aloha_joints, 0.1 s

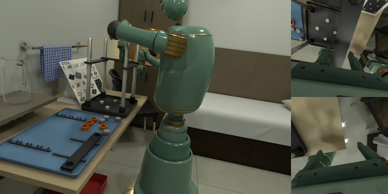R joints 7 45 1 131 160 163 137, 331 -347 899, 0 0 -100, 0 -100 0, 110. L joints 104 -6 -85 81 -123 117 47, 413 -106 1071, 0 0 -100, -2 -100 0, 58. Torso joints 329. Base. Camera 24 1171 1231, 15 -94 -29, -98 -19 11
[1.823, -0.109, -1.480, 1.406, -2.150, 2.046, 0.821, 0.53, 0.119, 0.786, 0.020, 2.289, 2.790, 2.848, 2.399, 1.00, 0.329, 0.000, 0.000, 0.000]

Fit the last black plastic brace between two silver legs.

[1.827, -0.108, -1.480, 1.409, -2.150, 2.048, 0.823, 0.53, 0.119, 0.786, 0.019, 2.289, 2.790, 2.848, 2.400, 1.00, 0.329, 0.000, 0.000, 0.000]
